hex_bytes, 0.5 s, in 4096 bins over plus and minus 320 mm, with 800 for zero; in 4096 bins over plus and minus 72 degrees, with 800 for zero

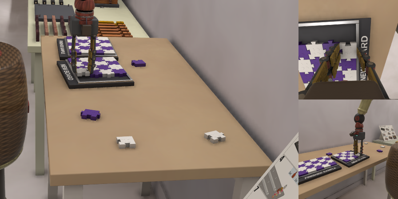R -188 606 1692, 0 100 0, -95 0 -32, 44. Base. Camera 659, 3 39 92, 100 -9 0

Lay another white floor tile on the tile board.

8017FD7FE8008008008AB800800800
